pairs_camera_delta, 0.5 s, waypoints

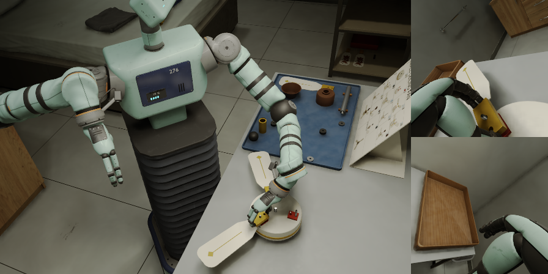R -219 71 929, 10 73 67, 37 60 -71, 81, tips 13 -10 103, 18 89 104, 3 90 105. L 174 258 1248, 1 72 69, 81 -41 42, 49, tips 13 -8 105, 18 -69 105, 3 -70 105. Base. Camera 1938, -10 -73 -67

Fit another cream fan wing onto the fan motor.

R: position x=+0 y=+0 z=+0 rotation rx=-0.1 ry=+0.0 rz=+0.0 | L: position x=+1 y=+7 z=+5 rotation rx=+0.6 ry=+0.2 rz=-1.8 grip=-15 thumb thumb_x=+1 thumb_y=-28 thumb_z=-5 index index_x=-1 index_y=+19 index_z=-3 middle middle_x=+0 middle_y=+9 middle_z=-2 | base forward=+0 left=+0 turn_left=+0.0
